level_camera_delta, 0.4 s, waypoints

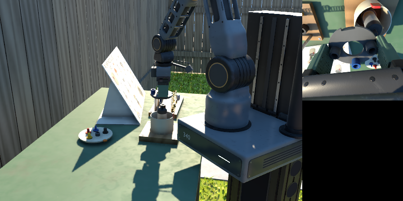R 47 389 1201, -1 100 1, -3 1 -100, 84. Base. Camera 561, 0 34 94, 100 0 0

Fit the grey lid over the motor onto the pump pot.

R516515511500519500491 B500500500
